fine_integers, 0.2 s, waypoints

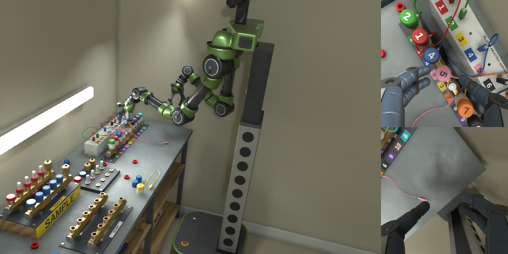R 401 -275 233, 0 -1 -100, -64 -77 0, 50, tips 0 -34 146, 12 33 146, -12 33 146. L 661 7 158, 19 25 -95, 80 -60 0, 47, tips 0 33 146, 12 -31 147, -12 -31 147. Base. Camera -161 1931 1119, 18 -89 -41, -96 -24 10
40071,-27460,23266,29468,-10712,50,4952,0,-3374,14567,1152,3302,14643,-1151,3274,14633,66106,716,15790,-26598,-13209,-4337,4665,0,3268,14555,1152,-3103,14656,-1151,-3112,14658,0,0,0

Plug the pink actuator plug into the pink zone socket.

40403,-26773,22189,29631,-10115,-482,3967,0,-2574,14567,1151,2502,14643,-1152,2474,14633,65277,2640,15647,-26355,-13730,-4062,4938,0,3320,14557,1152,-3303,14656,-1152,-3312,14658,-2,0,-2
